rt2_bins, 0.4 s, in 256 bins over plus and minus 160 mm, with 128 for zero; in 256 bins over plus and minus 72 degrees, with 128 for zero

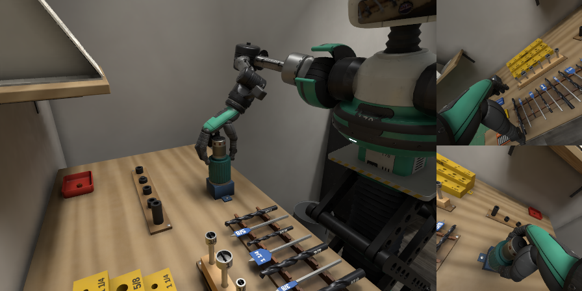R 438 -189 969, 2 13 -99, 97 -23 -1, 53, tips 14 12 124, 24 81 125, 6 80 125, -10 43 56, -22 42 51. L 391 324 1103, 0 0 -100, -100 0 0, 96, tips 15 12 123, 21 -106 124, 4 -106 125, -13 -107 122, -28 -104 102. Base. Camera 711 364 1247, -41 -84 -37, -89 45 -2

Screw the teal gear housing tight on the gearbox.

0 128 128 128 128 128 44 153 128 125 129 128 130 128 128 129 128 128 128 128 128 128 128 128 128 128 128 128 128 0 128 128 128 128 128 128 128 128 128 128 128 128 128 128 128 128 128 128
